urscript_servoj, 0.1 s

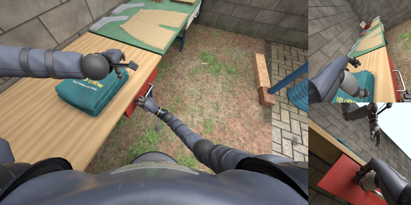R joints 17 -2 -35 42 152 -61 -147, 489 110 731, 43 85 -31, 14 27 95, 0, tips 13 40 124, 23 46 123, 6 49 124, -9 41 60, -21 40 54. L joints 99 48 -109 130 30 -76 96, 525 149 992, 31 1 -95, -95 -1 -31, 80, tips 15 1 124, 24 -94 125, 6 -94 125, -10 -40 66, -21 -39 59. Torso joints 685. Base. Head 0 60. Camera 115 -2 1380, 50 0 -86, 0 -100 0
servoj([0.2983, -0.0277, -0.6046, 0.7293, 2.6589, -1.0708, -2.5675]) # right
rq_move(255) # right
set_thumb([0.013, 0.040, 0.124]) # right
set_index([0.023, 0.046, 0.123]) # right
set_middle([0.006, 0.049, 0.124]) # right
set_ring([-0.009, 0.041, 0.060]) # right
set_little([-0.021, 0.040, 0.054]) # right
servoj([1.7302, 0.8402, -1.9034, 2.2716, 0.5268, -1.3272, 1.6805]) # left
rq_move(43) # left
set_thumb([0.015, 0.001, 0.124]) # left
set_index([0.024, -0.094, 0.125]) # left
set_middle([0.006, -0.094, 0.125]) # left
set_ring([-0.010, -0.040, 0.066]) # left
set_little([-0.021, -0.039, 0.059]) # left
set_torso([0.685])
set_base([0.000, 0.000, 0.0000])
set_head([-0.0011, 1.0467])

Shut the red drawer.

servoj([0.3196, -0.0532, -0.6008, 0.6864, 2.6590, -1.0738, -2.5830]) # right
set_thumb([0.014, 0.044, 0.123]) # right
set_index([0.024, 0.050, 0.125]) # right
set_ring([-0.010, 0.041, 0.060]) # right
set_little([-0.020, 0.040, 0.055]) # right
servoj([1.7285, 0.8456, -1.9047, 2.2659, 0.5260, -1.3167, 1.6764]) # left
rq_move(44) # left
set_ring([-0.010, -0.040, 0.065]) # left
set_little([-0.021, -0.039, 0.060]) # left
